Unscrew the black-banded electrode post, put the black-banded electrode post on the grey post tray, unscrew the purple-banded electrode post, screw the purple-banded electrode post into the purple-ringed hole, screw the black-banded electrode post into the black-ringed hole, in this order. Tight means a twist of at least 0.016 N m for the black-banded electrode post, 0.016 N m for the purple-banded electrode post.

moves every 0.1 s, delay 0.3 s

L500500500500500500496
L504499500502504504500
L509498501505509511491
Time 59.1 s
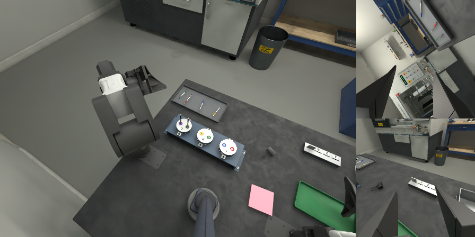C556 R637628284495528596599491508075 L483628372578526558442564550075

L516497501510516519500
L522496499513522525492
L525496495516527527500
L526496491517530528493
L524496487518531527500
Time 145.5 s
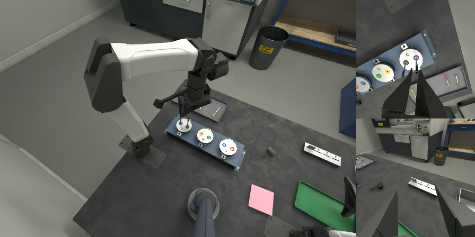C556 R637628284495528596599491508075 L505630340500600502492498600014

L500500498500564501500
L499500498499563501500
L498500498500562502500
L497500499500563502500
L497500499500550501496
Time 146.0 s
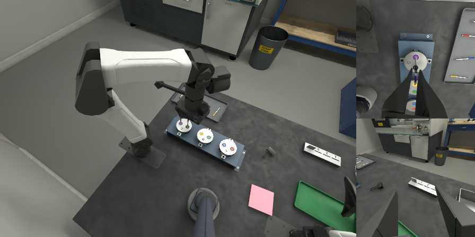C556 R637628284495528596599491508075 L505630340500600502582499557014

L498500499500528501500
L499500499500510501497
L499500500
L498500500500501500497
hold
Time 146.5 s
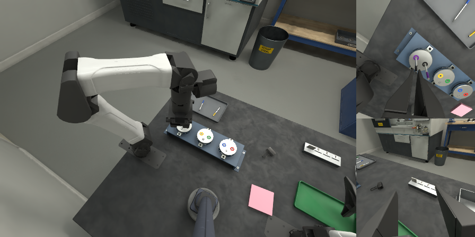C556 R637628284495528596599491508075 L505630339500600502599500485005

L500500500500488500500
L502500500500465500504
L502500501500446499500
L501500503500437499500
L500500503500435499500
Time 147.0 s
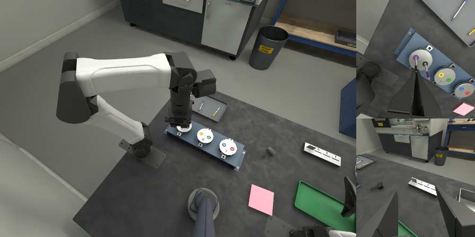C556 R637628284495528596599491508075 L505630339500600501600500494004

L500500503500436499500
L500500503500437499500
L499500503501436499500
L499500503501436499500
L499500503501436499500
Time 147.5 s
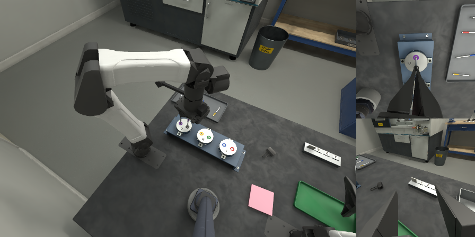C556 R637628284495528596599491508075 L505630340500600501549499587004

L498500502500436499500
L496499501500436500500
L496499501501436500500
L497498500501437500500
L497498500501437499500
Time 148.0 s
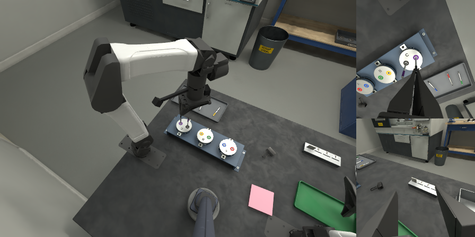C556 R637628284495528596599491508075 L504630341500600502459499591004

L497497500501437499500
L497497499501436498500
L497498498501435499500
L498499499500448499500
L498499499500470500500
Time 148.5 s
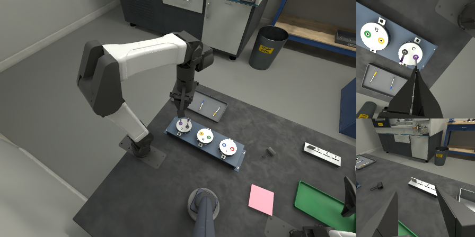C556 R637628284495528596599491508075 L503630341499600502400499500004

hold
L499500499
hold
L502498502502504499506
L508493507505511497500
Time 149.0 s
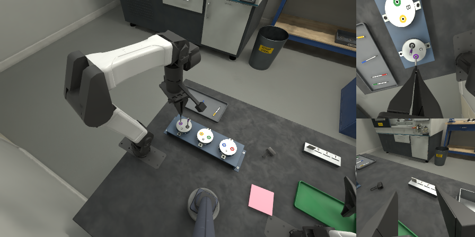C556 R637628284495528596599491508075 L502629340499600503411501455004

L520494516511520495500
L533503528517529494500
L543510536522535494500
L548513540525537495500
L548514540527536498500
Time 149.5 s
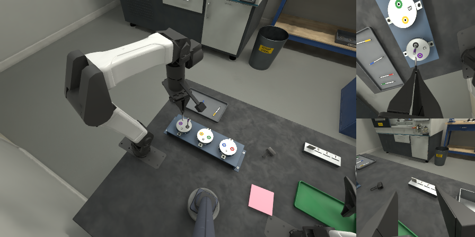C556 R637628284495528596599491508075 L507628344505599511405508471004

L548515540529535500500
L544514537528531502500
L540514532527527504500
L530516524521520504500
L516519514513512503500
